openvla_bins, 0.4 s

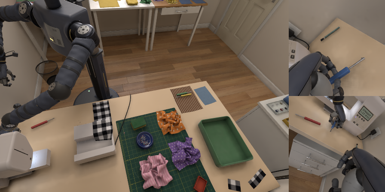R -896 -89 965, -7 58 81, 10 81 -58, 15, tips 17 26 106, 18 68 108, 7 44 75, -10 40 66, -21 39 59. L -793 232 868, -7 59 81, 98 -9 16, 3, tips 18 -34 106, 19 -58 108, 7 -45 63, -10 -42 56, -22 -42 51. Base. Camera 1677, 8 -58 -81

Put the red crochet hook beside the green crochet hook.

128 128 128 128 128 128 42 128 128 128 128 128 128 128 128 128 128 128 128 128 128 128 171 90 121 129 127 126 0 128 128 128 128 128 128 128 128 128 128 128 128 128 128 128 128 128 128
